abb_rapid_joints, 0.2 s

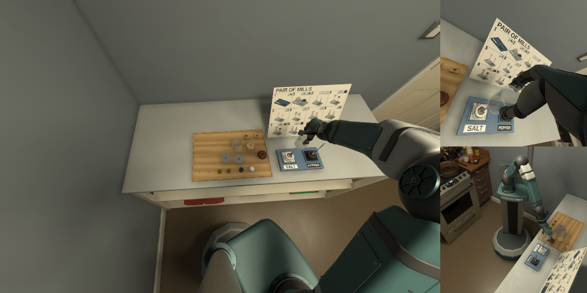R joints -41 32 107 4 0, 494 392 251, 0 0 -100, 76 65 0, 49, tips 15 14 125, 24 78 126, 6 78 125. Torso joints 772. Base. Head 62 62. Camera -30 230 885, 22 42 -88, 88 -47 0
MoveAbsJ [-40.5,32.0,107.3,3.7,0.2], vmax, fine, tool0;
g_MoveTo 49.3;
Set_thumb [15.3,14.0,124.7];
Set_index [23.8,78.2,125.8];
Set_middle [6.4,78.4,125.3];
Set_torso [772.2];
Set_base [0.0,0.0,0.0];
Set_head [62.0,61.9];

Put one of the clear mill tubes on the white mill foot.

MoveAbsJ [-40.6,35.1,107.4,0.5,0.2], vmax, fine, tool0;
g_MoveTo 34.8;
Set_thumb [16.2,27.7,123.3];
Set_index [23.0,70.7,125.0];
Set_middle [6.4,72.0,124.1];
